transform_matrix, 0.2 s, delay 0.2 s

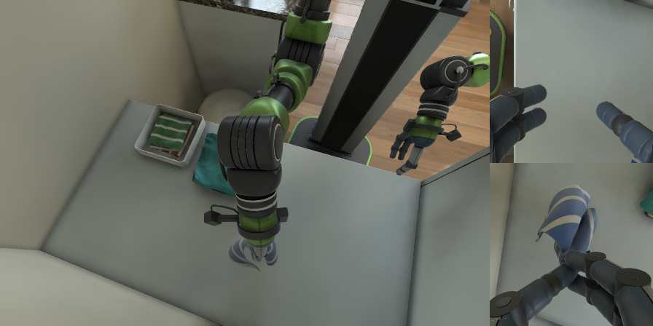R 657 -131 306, 12 7 -99, -86 -50 -14, 0, tips 0 -4 145, 12 3 147, -12 2 146. L 296 134 147, 39 5 -92, 91 15 39, 44, tips 0 31 146, 12 -30 147, -12 -30 147. Base. Camera 708 -108 831, -32 -20 -93, -43 90 -5
right matrix: 0.503 -0.856 0.118 0.657 -0.864 -0.499 0.066 -0.131 0.003 -0.136 -0.991 0.306; gripper: 0.000; thumb: 0.000 -0.004 0.145; index: 0.012 0.003 0.147; middle: -0.012 0.002 0.146
left matrix: -0.155 0.907 0.393 0.296 0.988 0.149 0.046 0.134 -0.016 0.395 -0.919 0.147; gripper: 0.044; thumb: 0.000 0.031 0.146; index: 0.012 -0.030 0.147; middle: -0.012 -0.030 0.147
base: 0.000 0.000 0.000

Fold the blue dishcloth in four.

right matrix: 0.603 -0.792 0.095 0.656 -0.798 -0.598 0.071 -0.131 0.000 -0.119 -0.993 0.306; thumb: 0.000 0.025 0.125; index: 0.012 -0.022 0.132; middle: -0.012 -0.022 0.132
left matrix: -0.158 0.926 0.343 0.326 0.986 0.169 -0.002 0.109 -0.059 0.338 -0.939 0.184
